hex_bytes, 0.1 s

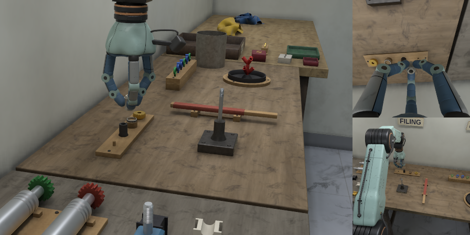R -78 271 841, -1 100 -1, -73 -1 -69, 11, tips 0 -13 146, 11 6 146, -13 8 146. Camera 1168, 1 34 94, 100 -4 0

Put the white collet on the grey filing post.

8A7731768800800800FFF800800800800800800800800800
